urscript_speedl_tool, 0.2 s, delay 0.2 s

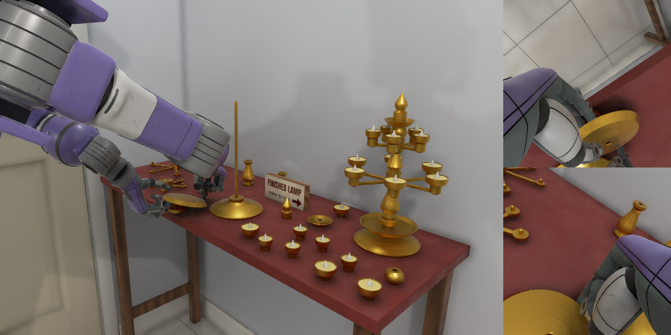R -131 418 1101, -19 98 11, 50 0 87, 0, tips 21 44 80, 18 46 124, 6 44 74, -10 40 66. L -222 383 1022, 72 20 67, 15 -98 14, 25, tips 15 -27 124, 23 -67 126, 6 -67 125, -10 -40 66. Base. Camera 431, 0 29 96, 100 -1 0

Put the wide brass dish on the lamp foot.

speedl(in_tool([0.000, 0.000, 0.000, 0.00, 0.00, 0.00]), a=5) # right
rq_move(255) # right
set_thumb([0.000, 0.000, 0.000]) # right
set_index([0.000, 0.007, -0.003]) # right
set_middle([0.000, 0.000, 0.000]) # right
set_ring([0.000, 0.000, 0.000]) # right
speedl(in_tool([0.000, 0.002, 0.004, 0.03, 0.00, 0.00]), a=5) # left
rq_move(195) # left
set_thumb([0.000, 0.000, 0.000]) # left
set_index([0.000, 0.000, 0.000]) # left
set_middle([0.001, 0.005, -0.001]) # left
set_ring([0.000, 0.000, 0.000]) # left
set_base([0.000, 0.000, 0.00])
